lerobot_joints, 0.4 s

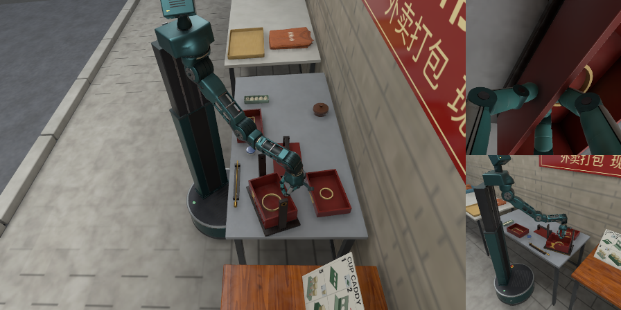R joints -10 42 49 17 -82 119, 582 75 885, -13 -33 -94, -31 -88 35, 1, tips 0 -16 150, 5 3 151, -5 3 151. Torso joints 751. Base. Camera 1144 -520 2121, -57 33 -75, 60 80 -10
{"j1.pos": -9.9, "j2.pos": 42.2, "j3.pos": 48.9, "j4.pos": 17.2, "j5.pos": -82.2, "j6.pos": 118.6, "grip.pos": 1, "thumb_x.pos": 0.0, "thumb_y.pos": -15.6, "thumb_z.pos": 150.1, "index_x.pos": 5.1, "index_y.pos": 3.0, "index_z.pos": 151.4, "middle_x.pos": -4.8, "middle_y.pos": 2.8, "middle_z.pos": 151.2, "t1.pos": 750.6, "forward.pos": 0.0, "left.pos": 0.0, "turn_left.pos": 0.0}

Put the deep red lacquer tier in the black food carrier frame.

{"j1.pos": -9.8, "j2.pos": 43.7, "j3.pos": 45.8, "j4.pos": 16.5, "j5.pos": -80.3, "j6.pos": 120.9, "grip.pos": 27, "thumb_x.pos": 0.0, "thumb_y.pos": 14.2, "thumb_z.pos": 131.4, "index_x.pos": -30.4, "index_y.pos": -17.8, "index_z.pos": 113.9, "middle_x.pos": 30.4, "middle_y.pos": -17.8, "middle_z.pos": 114.0, "t1.pos": 750.5, "forward.pos": 0.0, "left.pos": 0.0, "turn_left.pos": 0.0}
